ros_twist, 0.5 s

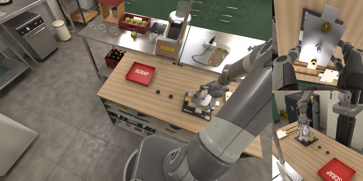R 545 -192 977, 0 -1 -100, 99 10 0, 138, tips 0 -66 179, 30 70 178, 0 95 176, -30 55 179. Base. Camera 9 175 1729, 53 14 -84, 26 -97 0

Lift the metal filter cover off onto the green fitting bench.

twist: {linear: {x: 0.009, y: 0.077, z: 0.037}, angular: {x: 0.00, y: 0.00, z: 0.00}}
gripper: {position: 0.123}
thumb: {thumb_x: 0.000, thumb_y: 0.000, thumb_z: 0.000}
index: {index_x: 0.000, index_y: 0.000, index_z: 0.000}
middle: {middle_x: 0.000, middle_y: 0.000, middle_z: 0.000}
ring: {ring_x: 0.000, ring_y: 0.000, ring_z: 0.000}
cmd_vel: {linear: {x: 0.000, y: 0.000}, angular: {z: 0.000}}
